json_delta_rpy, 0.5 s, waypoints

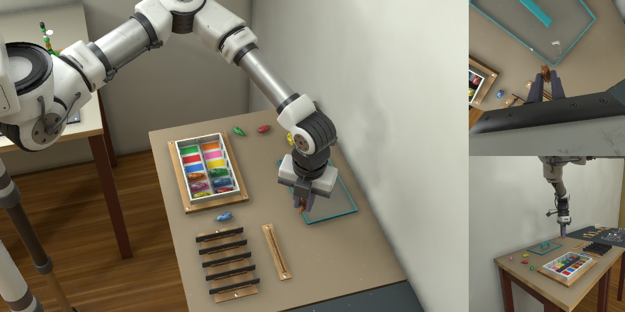R 721 -172 68, 1 0 -100, 72 -69 1, 16. Base. Camera 303 -786 1071, 25 60 -76, 93 -38 0

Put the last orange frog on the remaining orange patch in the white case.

{"arm": {"position": {"x": -46.1, "y": 123.3, "z": -1.0}, "rotation": {"roll": 0.1, "pitch": 0.5, "yaw": 56.0}, "grip": 0.12}, "base": {"forward": -0.1, "left": 0.0, "turn_left": 0.0}}
